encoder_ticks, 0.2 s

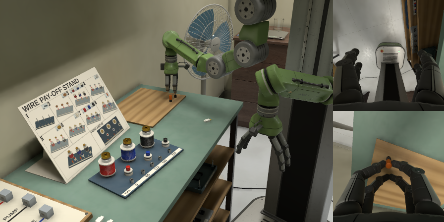R joints 95 1 46 61 51 -136 -79, 41 -649 55, 0 0 -100, 82 58 -1, 8, tips 18 -11 146, 18 13 146, -18 6 146, -18 -4 146. L joints -28 -42 96 54 127 139 -115, 387 35 125, 0 0 -100, 0 -100 0, 126, tips 18 74 147, 18 -74 147, -18 -74 147, -18 74 147. Torso joints 704. Base. Camera 1255 439 748, -65 -61 -45, -67 74 -3
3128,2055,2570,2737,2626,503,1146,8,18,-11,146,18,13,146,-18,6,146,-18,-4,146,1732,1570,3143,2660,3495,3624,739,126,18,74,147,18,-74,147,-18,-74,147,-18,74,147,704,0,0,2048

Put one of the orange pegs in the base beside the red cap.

3123,2037,2629,2725,2668,444,1192,0,18,3,140,18,-7,137,-18,-14,136,-18,16,135,1732,1570,3143,2660,3495,3624,739,126,18,74,147,18,-74,147,-18,-74,147,-18,74,147,704,0,0,2048
